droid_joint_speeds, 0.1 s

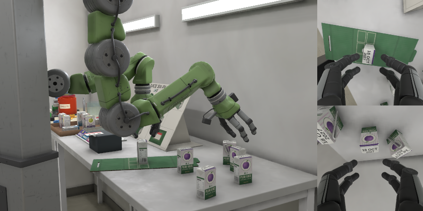R joints 26 -3 1 120 145 97 69, 484 -419 135, 50 -35 -79, 57 82 0, 59, tips 18 -37 147, 18 37 147, -18 37 146, -18 -36 147. L joints -43 -17 65 59 129 135 -50, 380 -75 117, 1 0 -100, 75 -66 0, 49, tips 18 32 146, 18 -32 146, -18 -32 146, -18 32 146. Torso joints 826. Base. Camera -651 -881 387, 81 58 -13, 58 -82 -2

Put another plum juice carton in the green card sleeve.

[0.10, 0.44, 0.25, -0.44, -0.60, 1.42, -0.87, 0.55, 0.000, 0.014, 0.000, 0.000, -0.020, 0.000, 0.000, -0.011, 0.000, 0.000, 0.016, 0.001, -0.27, 0.58, -0.36, -0.10, -0.18, 0.24, 1.50, 0.61, 0.000, 0.000, 0.000, 0.000, 0.000, 0.000, 0.000, 0.000, 0.000, 0.000, 0.000, 0.000, 0.000, 0.000, 0.000, 0.00]
